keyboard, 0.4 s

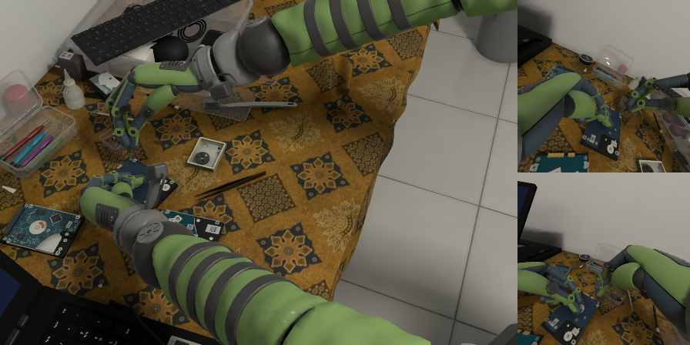R -190 656 594, -47 84 -27, -87 -38 33, 0, tips 16 38 146, 24 47 144, 7 53 144. L -191 695 543, 9 57 82, 100 -4 -8, 0, tips 15 -32 146, 20 -51 144, 0 -32 81. Camera 1453, 0 78 63, 100 0 0

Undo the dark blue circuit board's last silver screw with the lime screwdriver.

R> w2 i2 q15 L> w1
